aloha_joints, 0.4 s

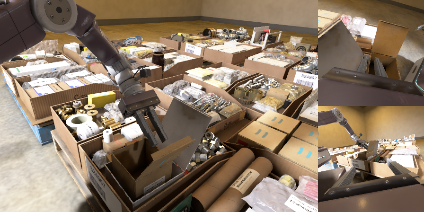R joints 25 64 119 76 85 -9, 378 -57 329, 20 98 -7, 98 -19 11, 110. L joints 57 54 84 54 73 42, 441 400 322, 53 -61 -59, -75 -66 1, 24. Torso joints 37. Camera 454 -55 671, -3 88 -47, 100 5 4
[0.991, 0.950, 1.463, 0.945, 1.272, 0.739, 0.22, 0.440, 1.114, 2.071, 1.334, 1.490, -0.152, 1.00, 0.037]

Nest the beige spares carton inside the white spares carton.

[1.089, 0.853, 1.356, 0.854, 1.455, 0.857, 0.22, 0.439, 1.114, 2.070, 1.335, 1.490, -0.151, 1.00, 0.037]
